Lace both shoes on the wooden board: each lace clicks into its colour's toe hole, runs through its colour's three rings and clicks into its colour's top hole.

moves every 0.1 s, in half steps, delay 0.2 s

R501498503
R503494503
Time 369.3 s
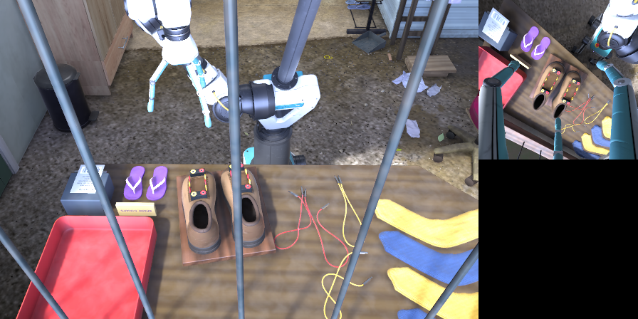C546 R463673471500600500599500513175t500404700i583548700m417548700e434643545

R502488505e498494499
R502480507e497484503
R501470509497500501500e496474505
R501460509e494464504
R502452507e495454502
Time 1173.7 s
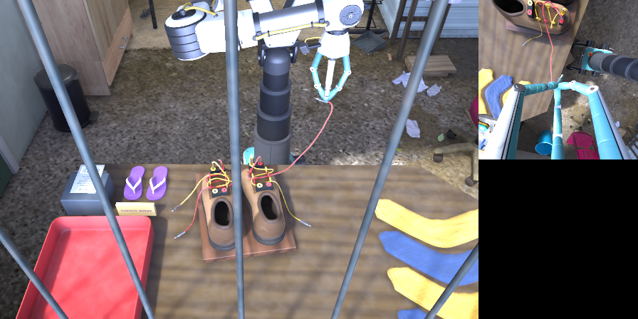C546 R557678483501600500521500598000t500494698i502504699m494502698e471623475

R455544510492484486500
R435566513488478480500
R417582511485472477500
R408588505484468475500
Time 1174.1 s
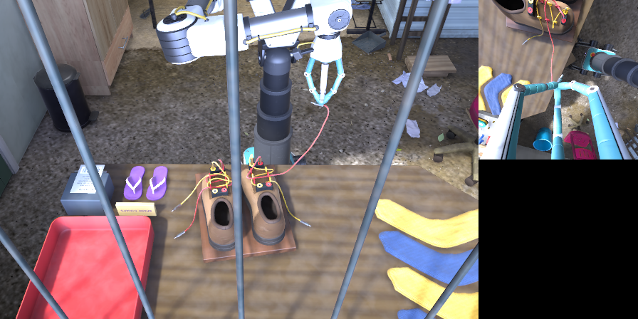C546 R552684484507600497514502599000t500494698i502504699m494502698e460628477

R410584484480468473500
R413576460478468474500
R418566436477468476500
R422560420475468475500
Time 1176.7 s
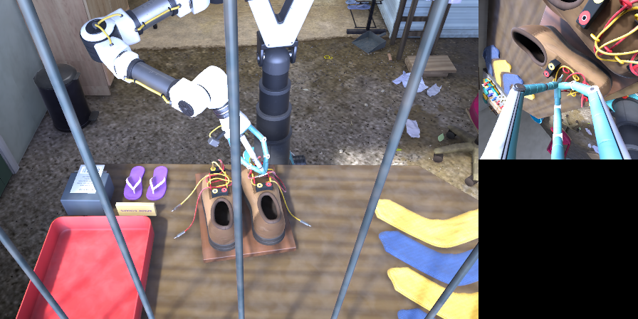C546 R513720455546586476481536591000t500494698i502504699m494502698e404650517

R498514499501496492500e491498512
R500512500497498501500e497496501
R500512500498500506500
R497508501498502506500
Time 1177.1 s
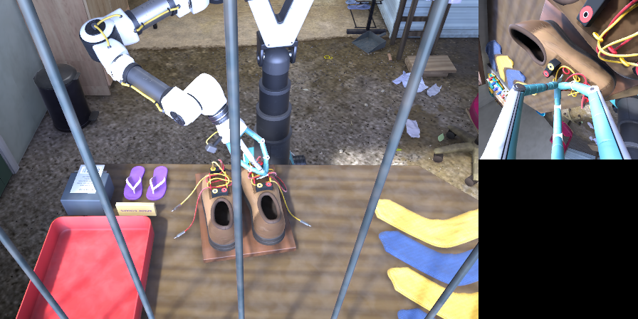C546 R514722454553582479481536592000t500494698i502504699m494502698e403650519

R494506500500504506500
R494502500m513494495
hold
hold
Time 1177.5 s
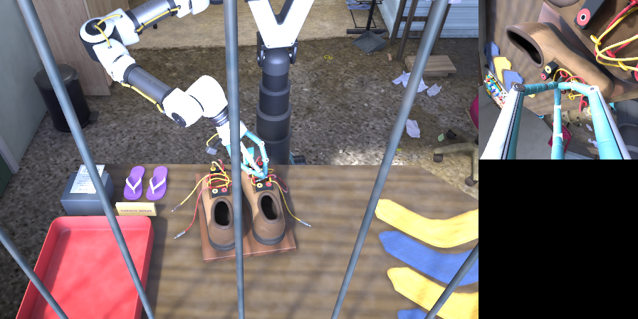C546 R512724454551583478481536591000t500494698i502504699m494502698e403650519

hold
R501496503497504507500
R501496503494506515500
R503498503494508521500
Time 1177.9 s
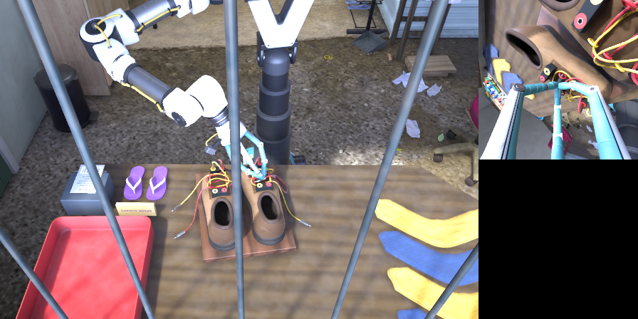C546 R512724454549584477482536592000t500494698i502504699m494502698e403650519

R503502503493510523500
R504500501495510524500
R504498501495508524500
R506498500494510526500
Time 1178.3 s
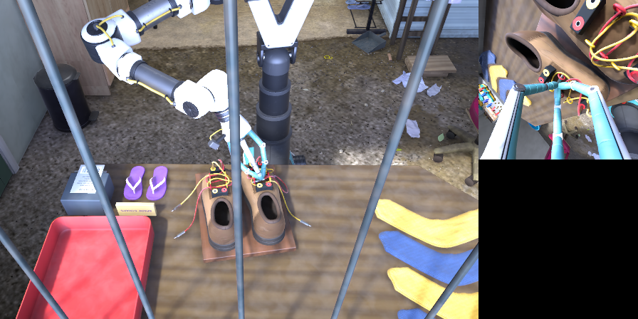C546 R511725453537588472482537591000t500494698i502504699m494502698e406649514

R506500502494510526500
R504500501495514528500
R502500501494516532500
R502502501493516536500
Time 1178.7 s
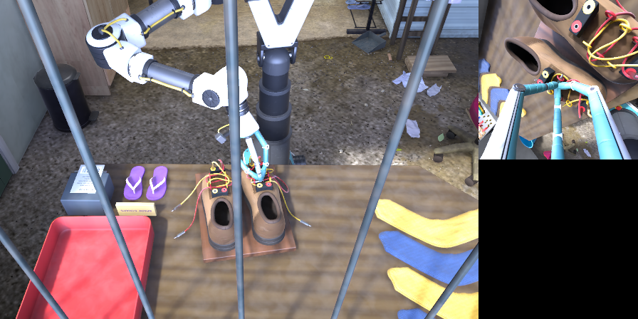C546 R511725453523592467482537591000t500494698i502504699m494502698e412649507

R502500501493514534500
R502500501494508526500t500510496
hold
R500500500498502506500
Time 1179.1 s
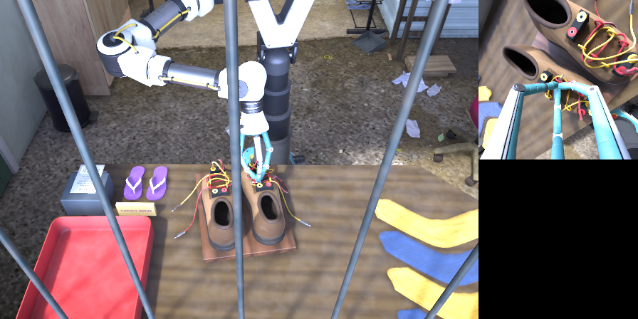C546 R510725453503593463482537591000t500494698i502504699m494502698e421650498

hold
Rt500496501i497496500m502500501
hold
R498500499t500495500m502500501
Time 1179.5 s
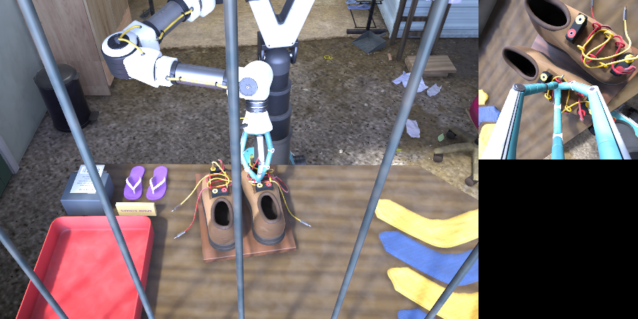C546 R510725453501592462482538591000t500494698i502504699m494502698e422650497

Rt500496500m504500500
Rt500495500
Rt500496501
hold
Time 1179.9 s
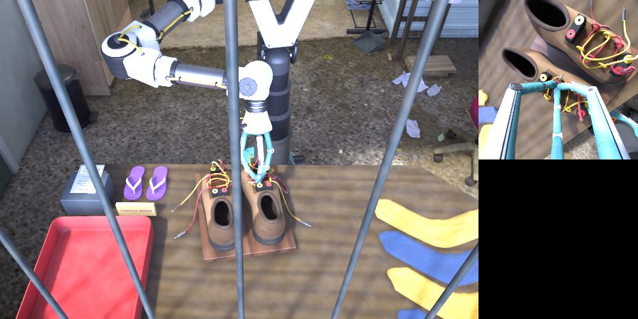C546 R509726453500592462482538591004t500487699i501504700m491502701e422650497

hold
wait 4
R502492501
R503486503501500498500
R507476503503508493500
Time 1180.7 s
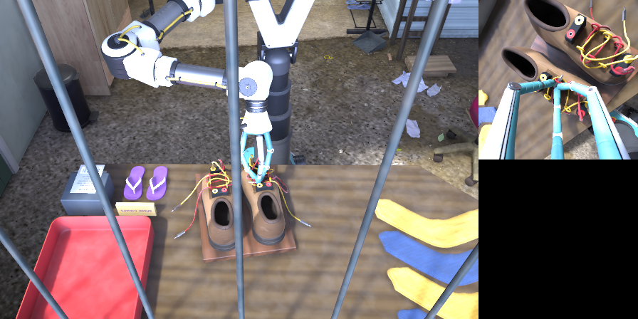C546 R509726453500592462482537591006t500485699i501503700m491502701e422650497

R508470501507518483500
R514474497513536473500
R517484494519548462500i497498499
R520490493522554459500e482510519
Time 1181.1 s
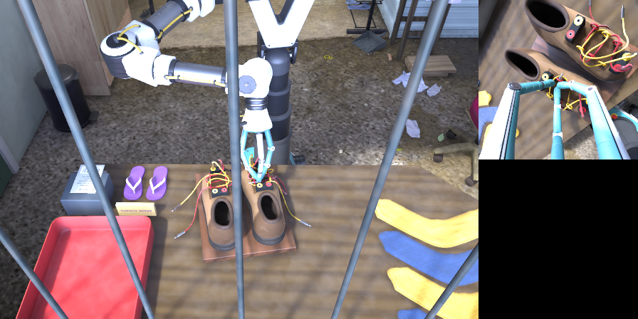C546 R510722453503593464490536593004t500485699i503501701m493502700e421649498

R517494494521550463500e482508519
R514494497516534474500
R509496499508518486500
hold
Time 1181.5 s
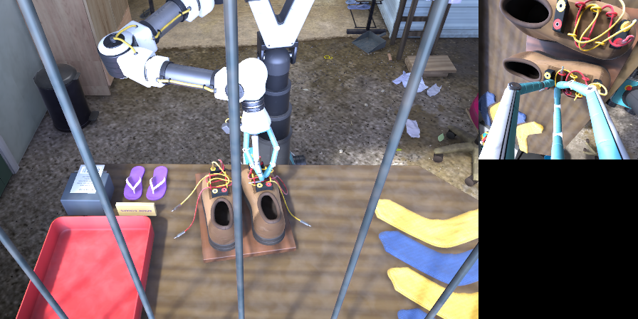C546 R514721452514595473524523594004t500485699i503501701m493502700e419651500

hold
hold
R501498503t500504500i505504499m492507499
Rm491507499
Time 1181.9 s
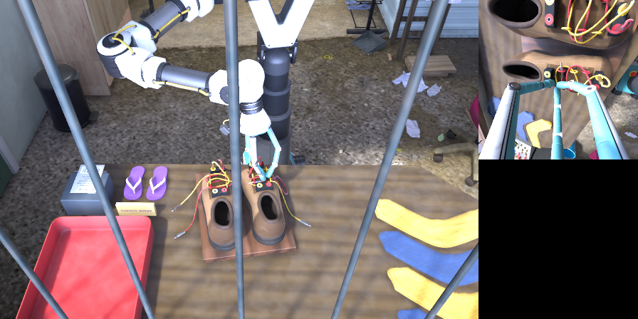C546 R514721452517595474529520593004t500485699i503501701m493502700e419651500

Rm486509502
Rt500501500m483510503
Rm484510502
Rm486509500
